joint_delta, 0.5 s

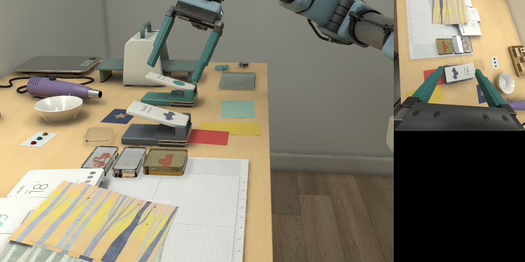R joints 121 92 116 117 109 -78 -35, 446 -516 143, 59 11 -80, 48 -85 24, 80. Torso joints 509. Camera 938 194 374, -56 -73 -38, -79 61 -1

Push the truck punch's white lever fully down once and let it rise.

R498514505499483488495500 T499
